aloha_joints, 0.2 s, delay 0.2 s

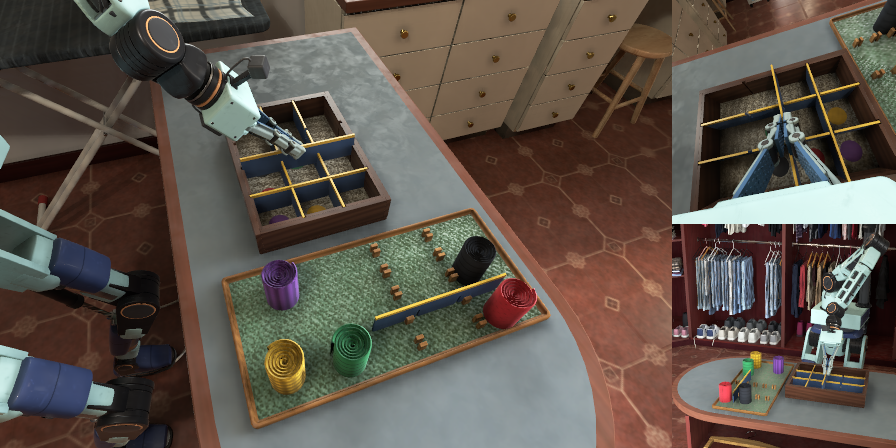R joints -61 47 -49 130 143 31 64, 549 137 84, 63 10 -77, 16 -99 0, 2. Torso joints 373. Base. Camera 507 -398 567, 14 58 -80, 98 -19 3
[-1.057, 0.826, -0.855, 2.266, 2.505, 0.539, 1.122, 0.01, 0.373, 0.000, 0.000, 0.000]

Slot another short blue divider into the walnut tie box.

[-1.054, 0.864, -0.847, 2.262, 2.534, 0.564, 1.116, 0.00, 0.373, 0.000, 0.000, 0.000]
